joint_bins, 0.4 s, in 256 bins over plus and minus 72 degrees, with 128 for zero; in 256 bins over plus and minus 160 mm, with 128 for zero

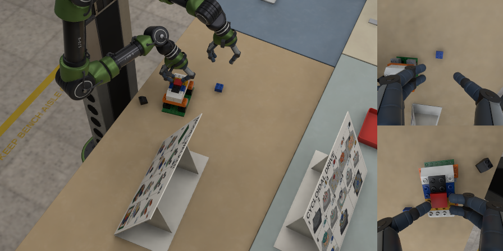R joints -77 -19 113 -37 -72 -118, 217 60 122, 5 2 -100, -94 -33 -5, 29, tips 0 -24 129, 12 23 130, -12 23 130. L joints -11 -31 133 -20 -67 -148, 328 210 190, 0 0 -100, 95 33 0, 53, tips 0 35 145, 12 -35 147, -12 -35 146. Torso joints 737. Base. Camera 941 -926 1536, -32 48 -82, 81 58 2

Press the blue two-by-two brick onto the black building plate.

154 120 142 135 111 133 89 128 125 128 128 130 128 128 130 128 128 128 106 124 148 137 104 128 130 128 128 128 128 128 127 128 128 128 128 128
